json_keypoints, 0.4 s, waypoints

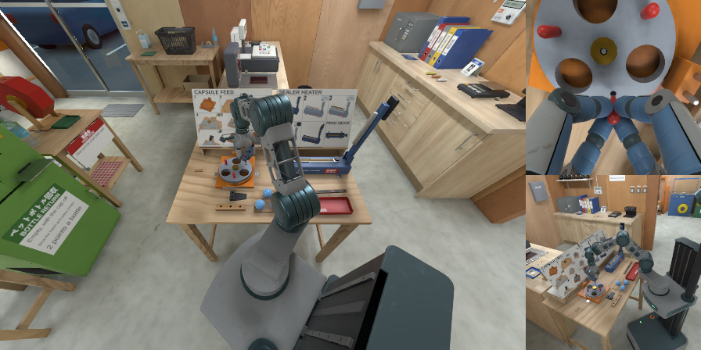R 470 -359 107, 0 1 -100, 23 -97 -1, 8, tips 0 -14 157, 14 0 157, 0 13 158, -12 0 158. Base. Head -52 50. Camera -12 102 745, 40 -50 -77, -78 -62 0
{"arm": {"points": [469.9, -359.9, 227.3, 466.4, -345.6, 107.4, 472.7, -372.7, 107.2], "thumb": [0.0, -14.2, 156.6], "index": [14.2, 0.0, 157.5], "middle": [0.0, 12.6, 157.6], "ring": [-12.4, 0.0, 158.0]}, "base": [0.0, 0.0, 0.000], "head": [-0.902, 0.874]}

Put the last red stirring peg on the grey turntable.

{"arm": {"points": [469.6, -359.0, 225.7, 467.4, -348.9, 105.7, 471.9, -368.4, 105.6], "thumb": [0.0, -8.2, 153.6], "index": [1.1, 0.0, 150.6], "middle": [0.0, -0.5, 150.0], "ring": [1.9, 0.0, 150.3]}, "base": [0.1, 0.0, 0.000], "head": [-0.899, 0.873]}
